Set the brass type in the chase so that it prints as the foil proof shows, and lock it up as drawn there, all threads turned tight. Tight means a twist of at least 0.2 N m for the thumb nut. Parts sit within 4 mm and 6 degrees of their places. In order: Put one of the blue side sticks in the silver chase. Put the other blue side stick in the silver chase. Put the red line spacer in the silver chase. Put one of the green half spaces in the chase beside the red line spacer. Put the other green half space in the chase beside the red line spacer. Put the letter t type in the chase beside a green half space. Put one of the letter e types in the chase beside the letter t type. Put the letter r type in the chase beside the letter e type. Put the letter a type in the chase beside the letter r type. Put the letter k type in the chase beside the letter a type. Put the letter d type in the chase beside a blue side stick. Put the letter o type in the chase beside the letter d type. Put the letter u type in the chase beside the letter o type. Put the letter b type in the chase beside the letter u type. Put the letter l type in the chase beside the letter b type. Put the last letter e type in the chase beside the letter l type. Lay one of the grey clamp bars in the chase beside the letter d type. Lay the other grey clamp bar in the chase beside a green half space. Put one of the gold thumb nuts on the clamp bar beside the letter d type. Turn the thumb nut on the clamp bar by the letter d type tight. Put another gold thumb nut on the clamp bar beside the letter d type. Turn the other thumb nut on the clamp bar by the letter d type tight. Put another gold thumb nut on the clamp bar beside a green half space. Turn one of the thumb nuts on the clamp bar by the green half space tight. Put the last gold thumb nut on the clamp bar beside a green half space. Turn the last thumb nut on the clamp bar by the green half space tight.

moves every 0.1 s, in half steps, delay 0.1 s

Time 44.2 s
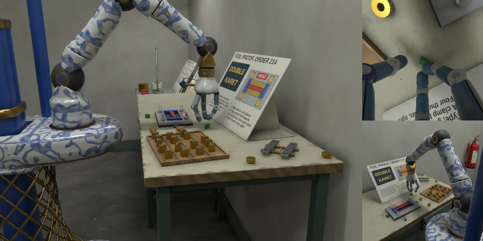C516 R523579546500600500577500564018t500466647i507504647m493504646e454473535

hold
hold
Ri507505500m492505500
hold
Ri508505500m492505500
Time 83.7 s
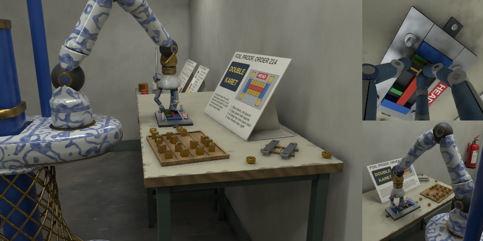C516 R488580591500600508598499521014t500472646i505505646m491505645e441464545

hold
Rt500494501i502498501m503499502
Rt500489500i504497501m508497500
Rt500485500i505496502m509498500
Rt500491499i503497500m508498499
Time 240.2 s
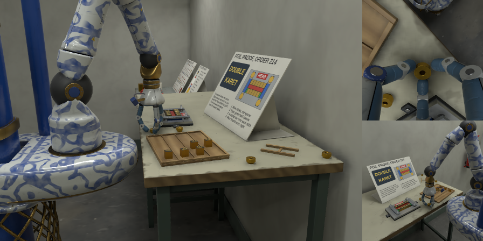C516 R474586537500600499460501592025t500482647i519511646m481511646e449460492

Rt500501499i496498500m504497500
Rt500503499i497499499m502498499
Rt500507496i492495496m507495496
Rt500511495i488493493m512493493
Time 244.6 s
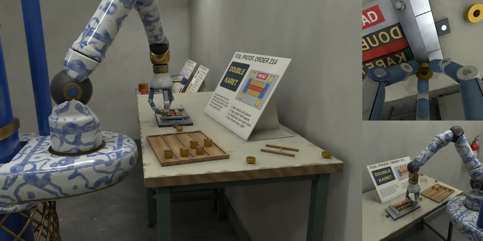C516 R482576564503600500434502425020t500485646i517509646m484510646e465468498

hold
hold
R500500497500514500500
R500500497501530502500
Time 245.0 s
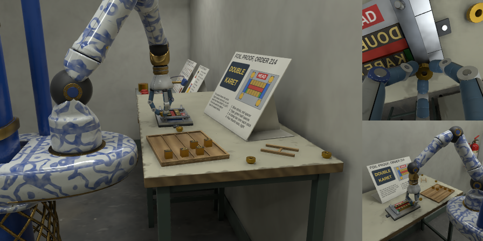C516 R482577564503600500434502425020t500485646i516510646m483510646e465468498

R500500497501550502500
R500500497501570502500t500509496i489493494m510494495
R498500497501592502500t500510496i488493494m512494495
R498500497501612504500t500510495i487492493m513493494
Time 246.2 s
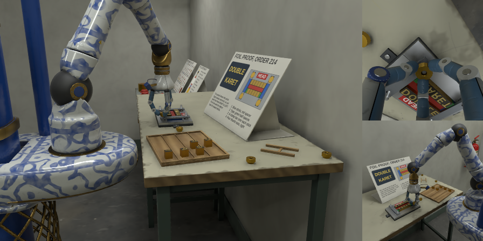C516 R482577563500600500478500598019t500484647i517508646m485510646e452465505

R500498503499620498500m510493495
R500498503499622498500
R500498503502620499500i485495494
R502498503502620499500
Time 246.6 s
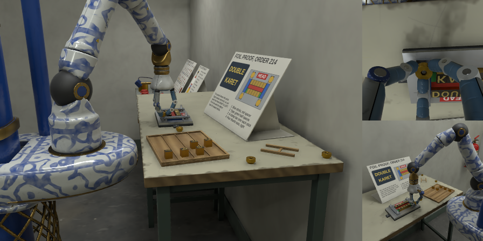C516 R482577563500600499553501585019t500484647i517508646m484509646e449465507

R502498503500622497500
R504500502499624498500
R503500500500620500500
R504498499502620499500
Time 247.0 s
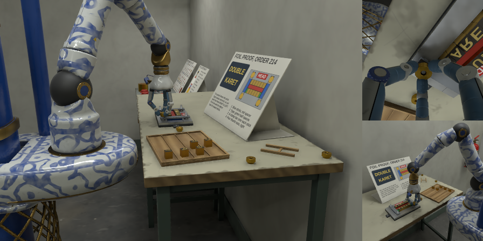C516 R481577563500600500600500501019t500484647i516509646m484509646e445464510

R504498499500620497500
R504498499499624498500
R503500498499622498500i487494493m512495494e476504518
R503500498499622498500
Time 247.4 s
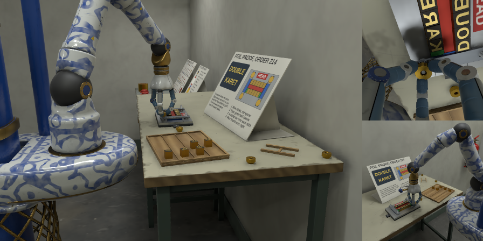C516 R481577564500600500564500423019t500484647i516509646m483509646e440465513

R503498498499620498500
R502498496500614500500
R502498496500574500500
hold
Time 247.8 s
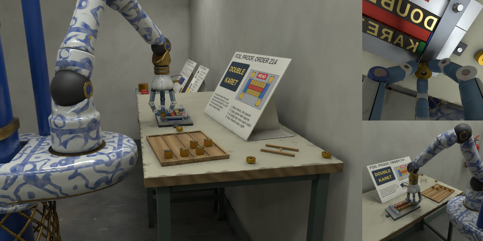C516 R482577564500600501487501401019t500484647i516509646m484509646e437465516

hold
hold
R500498500500500500500
hold
hold
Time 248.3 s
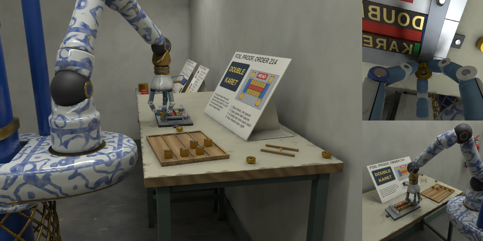C516 R482577564500600501481501402019t500484647i516509646m484509646e437465516

R500498497
R500500500500500500500
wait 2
Ri487492493m512493494
Rt500508496i491494495m508495496
R500498497500496500500t500502499i497498499m502499499
R501498494497494500500t500499500i500501500m499500500
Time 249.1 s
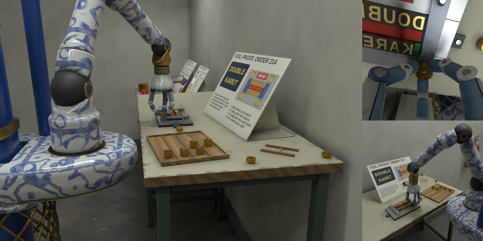C516 R482577564500600501482501402020t500484647i517509646m483510646e437465516

R499498496497490500500t500499500i501501500m499501500
R500500497500484500500t500499500i502502500m499502500
R500500497500466500500t500499500i502502500m498502500
R502500499500446500500t500494499i504502500m496503500
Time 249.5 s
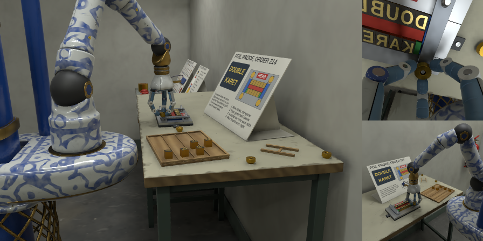C516 R482577563500600500492500400025t500481647i518510646m482511646e437465516

R500500500500420500500t500493499i502501500
R500498500501398502500t500495499m498501500
R500498500501388502500
R500498500500386500500t500501500m501499500
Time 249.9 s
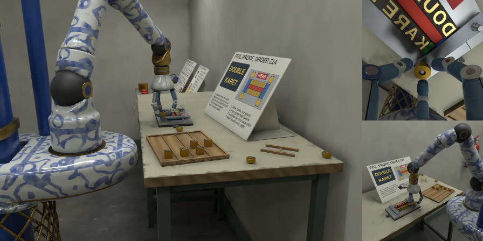C516 R482577563500600500552500415033t500475646i521512646m478513646e440465514

R500500500500386500500
R500500500500386500500
R502500499501388502500
R500500500500388503500
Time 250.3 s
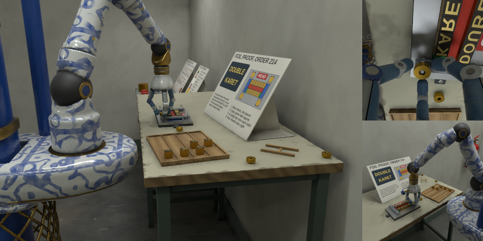C516 R482577563500600500600500492032t500476646i521512646m479512646e445464510

R500500500500388500500
R500500500500386500500
R499498498500384500500
R500500500500386503500
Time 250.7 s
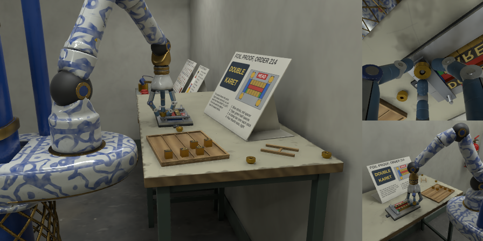C516 R482577563501600500572500569032t500476646i521512646m479512646e448464508

R500500500500388503500
R500500500500388500500
R500498500500386500500
R500500500500386500500
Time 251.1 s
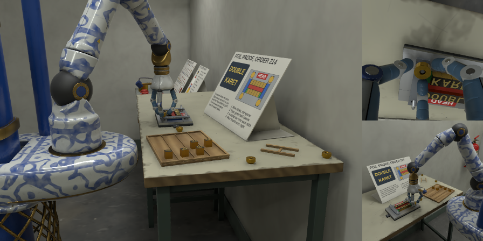C516 R482577563500600500498500600032t500476646i521512646m479512646e452465505

R502500499501388502500
R502500499501388502500
R500500500500386500500
R500500500500386500500
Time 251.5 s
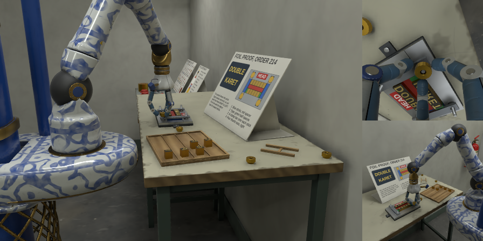C516 R482577563500600500431500573032t500476646i521512646m479512646e456465503

R499498498500388500500
R500498500500386500500e517506489
R500500500500386500500
R500500500498386501500
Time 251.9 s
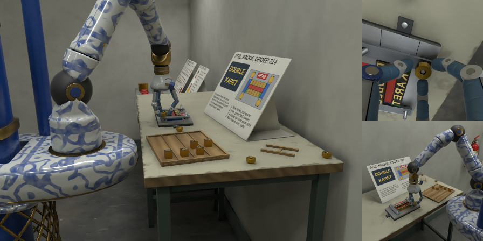C516 R482577563500600500400500498032t500476646i521512646m479512646e460467501

R500500497498386501500
R500500500501396502500
R500500500501438502500
R500500500500478500500
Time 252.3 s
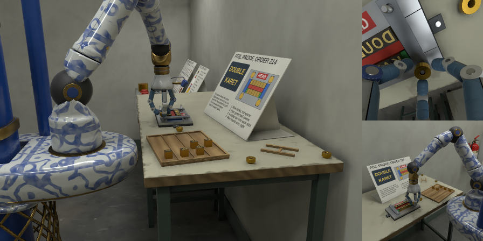C516 R482577563500600500431500428032t500476646i521512646m479512646e466469497

hold
hold
R500500500500504500500t500503500i497499500m502499500
R500500500500510500500t500505500i496498500m504498500
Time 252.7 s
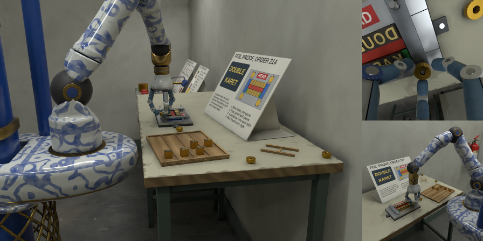C516 R482577563500600500431500427031t500477646i520512646m480512646e466469498

R500500500500518500500
R500498500500528500500t500505500i496498500m504498500
R500500500500544500500t500505500i496498500m499500500
R500500500502560499500t500502500i496498500m499500500
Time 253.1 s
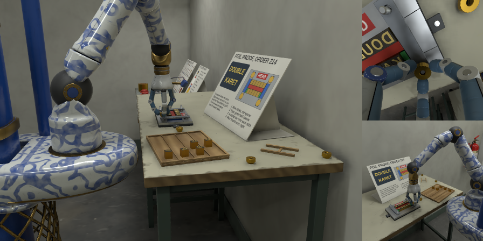C516 R482577563500600500420500439023t500481647i517510647m482511647e465469498

R499500498500586500500t500502498i496498498m504497498
R499500498500608500500t500506497i491495495m509494496
R500500500500620500500t500511494i487494492m514492493
R498498501499622498500i486495493
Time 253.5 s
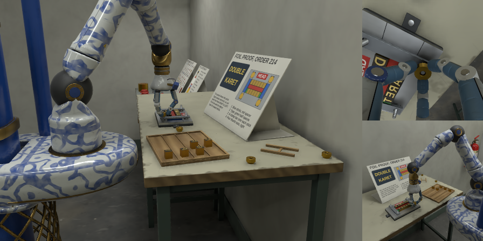C516 R482577563500600500401500514020t500483646i516507646m484510646e460467501

R498498501499622498500m512492494
R500498503500620500500t500509496m512491494
R501498502500620500500m511491494
R501498502500622500500i486497493
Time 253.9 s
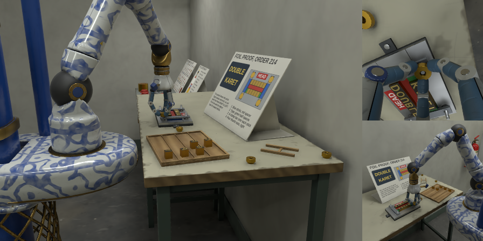C516 R482577563500600500448500586019t500483646i516507646m485510646e455465504

R501498502499622498500
R501498502499622498500
R501498502499622498500
R503498500502622499500
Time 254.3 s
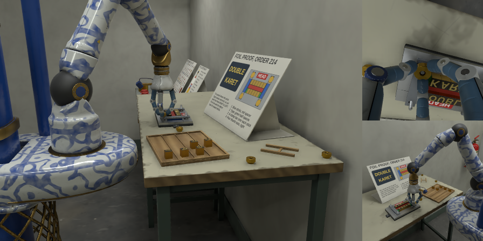C516 R481577563500600500535500594019t500483646i516507646m484509646e451465507

R503498500502622499500
R503498500500624500500
R503498500499620498500i485498494m511491494
R502498499499620498500
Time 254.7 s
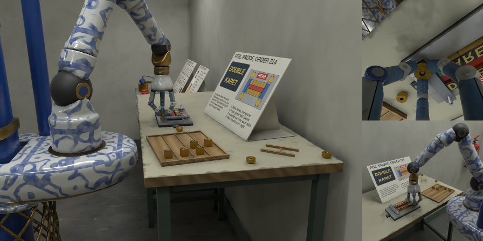C516 R481577563500600500595500532019t500482646i515507646m484509646e447465509

R502498499500620500500
R502498499500622500500
R502498499499622498500e475500517
R500498497499622498500
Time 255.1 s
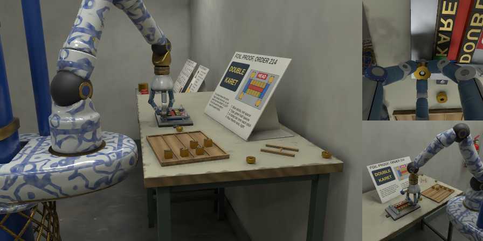C516 R482577564500600500584500446019t500483646i515508646m483508646e443465512

R500498497500622500500
R500498497500622500500
R499498498499622498500
R499498498499614498500
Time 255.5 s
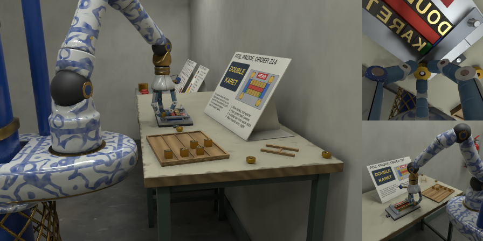C516 R482577563500600500511500401019t500483646i515508646m483508646e438465515

R499498498500572500500
R499498498500526500500
Ri487496494m513492493
hold
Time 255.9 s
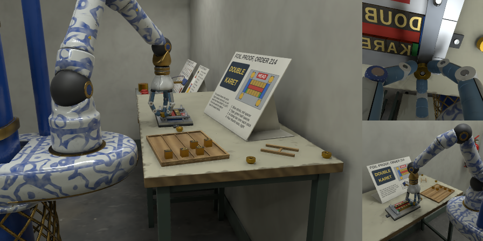C516 R482577563500600500479500402019t500483646i515508646m483508646e437465516

Rt500508497i490497496m510494495
Rt500503499i497499499m503498499
R497498500500496500500t500499500i500501500m499500500
R497498500500492500500t500499500i501501500m499501500
R499500498500484500500t500498500i501501500m498501500
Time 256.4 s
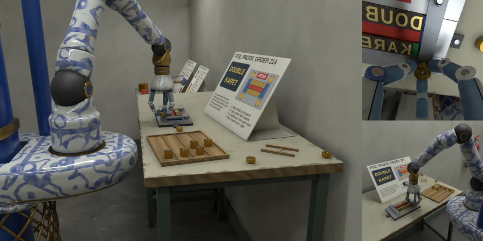C516 R482577563500600500482500402023t500481647i517509647m482509647e437465516

R500500500500468500500t500498499i501501499
R500500500500448500500t500497499i502502499m497501500
R500498500500422500500
R500498500500400500500
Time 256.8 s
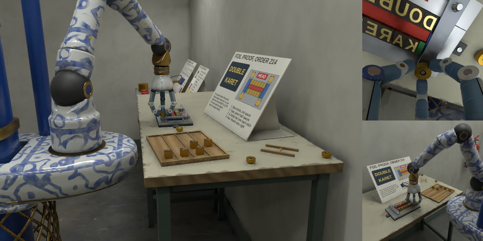C516 R482577563500600500520500402028t500478646i518510646m480510647e439465514

R500500500500388500500t500499501i502501501m499501500
R502500499501384502500t500499501i502501501
R502498499501386502500t500499501m500501500
R500498500500384500500t500499500m500501500
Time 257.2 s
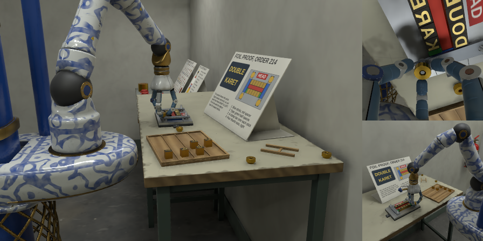C516 R482577563500600500579500439031t500477647i520511647m479511647e442465512

R500500500500386500500
R500500500501386502500
R500500500501384502500
R500500500500386500500
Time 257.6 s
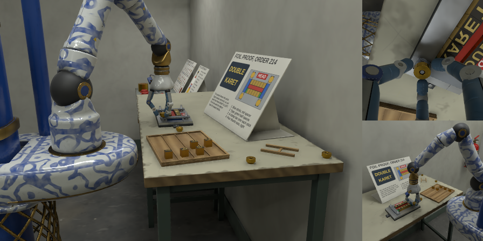C516 R482577563500600500596500529032t500476646i520512647m479512647e446464509

R500500500500386500500
R502500499498386501500
R500500500498386501500
R500500500501386502500
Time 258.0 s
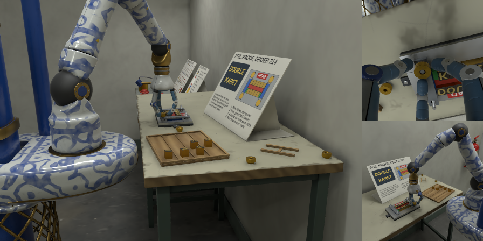C516 R482577563500600500542500591032t500476646i520512647m479512647e450465507

R500498500501386502500
R500498497500384500500
R500500500500386500500
R500500500500386500500e514502492
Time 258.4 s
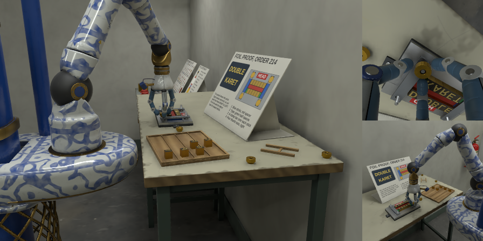C516 R482577563500600500461500592032t500476646i520512647m479512647e455465504

R500500500500384500500
R497500500500386500500
R500500500500386503500
R502500499500386503500
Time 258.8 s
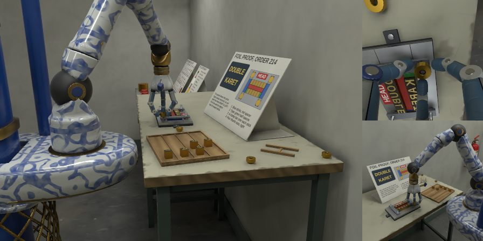C516 R482577563500600500409500541032t500476646i520512647m479512647e457466503

R500500500500386500500
R499500498502386499500
R500498500500388500500
R500500500501392502500
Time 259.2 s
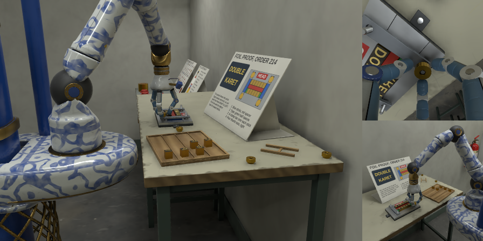C516 R482577563500600500413500451032t500476646i520512647m479512647e464468499

R500500500501432502500
R499500498500474500500
hold
hold
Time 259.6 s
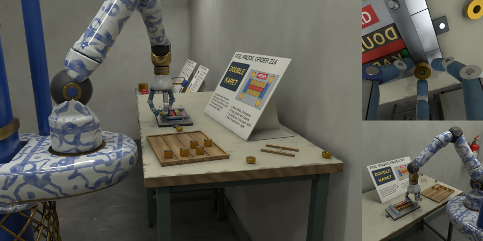C516 R482577563500600500432500427032t500476646i520512647m479512647e467469497

R500500500500506500500t500502500i497499500m503499500
R500500500500510500500t500505500i495498500m504498500
R500498500500518500500m504498500
R502498499500528500500t500505500i495497500m504498500
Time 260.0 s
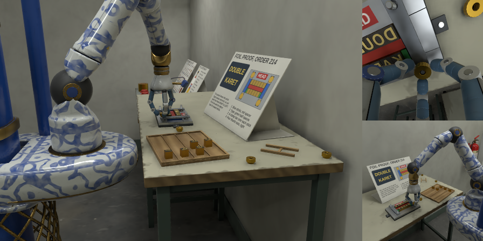C516 R482577563500600500429500430026t500479646i518511647m481511647e466469498

R502500499500544500500t500505500i495497500m504498500
R500500500500562500500t500501499i499499499m501499499
R500500500500588500500t500504498i494497497m506496497
R500500500500608500500t500508496i488495494m511492494
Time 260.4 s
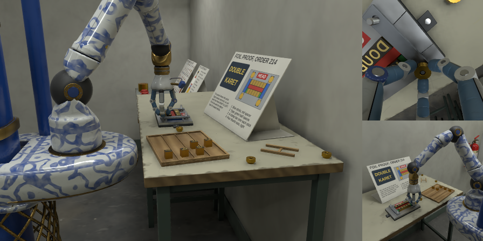C516 R482577563500600500404500471022t500481646i516508647m484511647e463467499

R500500500499618498500t500510495i484494492m514490492
R500500500499622498500t500509496m513490493
R500498503500622500500
R501498502500622500500i485496493
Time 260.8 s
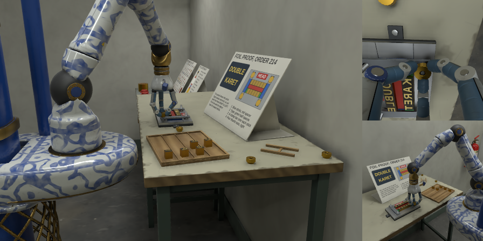C516 R482577563500600500411500545019t500483646i515507646m484510646e459466502

R501498502499624498500
R501498502499622498500
R501498502500622500500
R503498500500622500500
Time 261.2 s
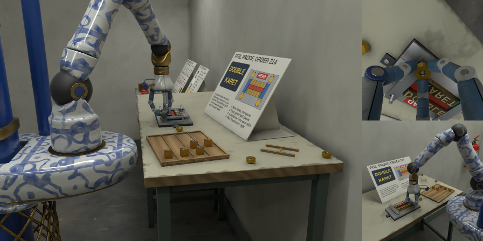C516 R481577563500600500479500598019t500483646i516507646m485510646e454465505

R503498500499620498500i484497493m512490493
R503498500499620498500
R503498500499624498500
R502498499499622498500
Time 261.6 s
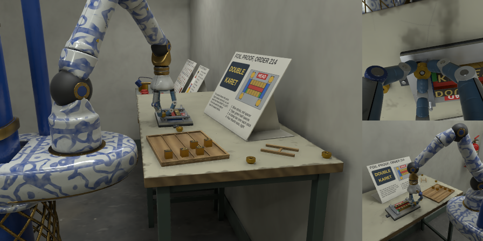C516 R481577563500600500563500578019t500482646i515508646m484509646e450465507

R502498499500624497500
R502498499502622499500
R502498499500620500500
R500500497500622500500e475502517
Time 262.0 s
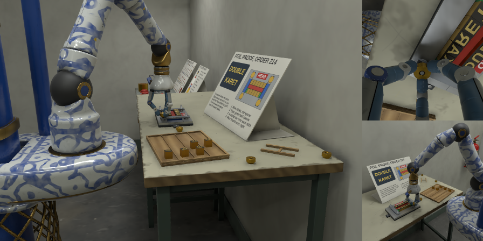C516 R482578564500600500599500489019t500482646i515508646m484509646e445465511

R500500497499622498500i485498493
R500498497499622498500
R500498497500622500500
R499498498500624500500
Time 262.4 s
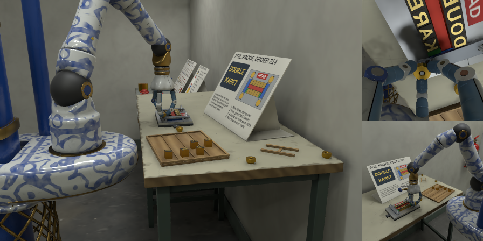C516 R482578563500600500553500415019t500482646i514508646m483508646e440465514

R499500498497620500500
R499498498497614500500
R497498500500572500500
hold
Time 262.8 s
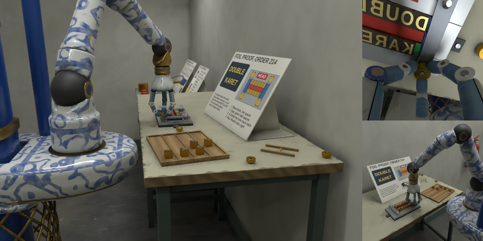C516 R482578563500600500484500401019t500482646i514509646m483508647e437466516

Rm514492492
hold
Rt500507497i489497495m511494494
Rt500502499i496499498m504498498
R497498500500494500500t500499500i501500500m499500500
R497498500500490500500t500498500i501501500m499500500
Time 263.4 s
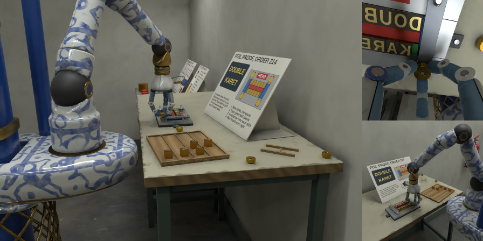C516 R482578563500600500479500402020t500482646i514509646m483509647e437466516

R497500500500484500500t500498500i501501500m498500500
R499500498500468500500t500498500i501501500m498501500
R500500500500448500500t500496500i502502499m497502500
R500500500500420500500t500497500i502502499
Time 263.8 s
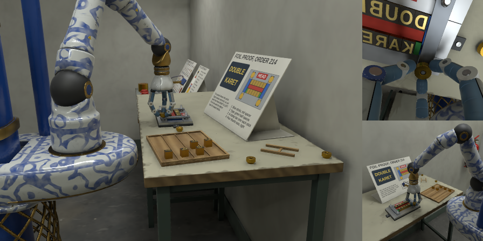C516 R482578563500600500492500400025t500480646i517510647m481510647e437465516

R500500500500398500500i503502500
R502498499500388500500t500499500i503501500
R502498499500386500500m500501500
R500500500500386500500
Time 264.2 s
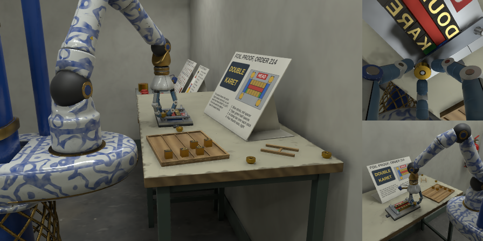C516 R482577563500600500566500425031t500477646i520512646m479511647e441465513

R500500500501386502500
R500500500501386502500
R500498500500386500500
R500500500500386500500
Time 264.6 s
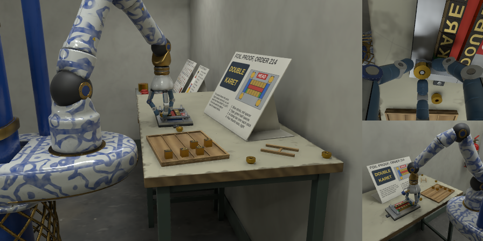C516 R482578563500600500599500488032t500476646i521512646m479512647e444465511

R500500500498386501500
R502500499498386501500
R500500500501386502500
R499500498501388502500
